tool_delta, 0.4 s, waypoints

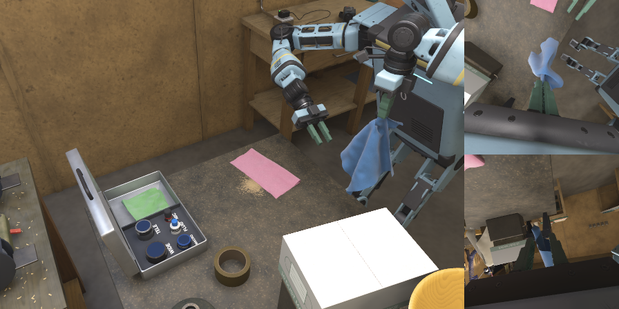R 298 759 969, 38 38 -84, 91 0 41, 28. L 380 530 788, 0 100 0, 69 0 72, 1. Base. Camera 930, 0 65 76, 100 0 0

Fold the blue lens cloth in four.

R499500500 L500501483500500500501
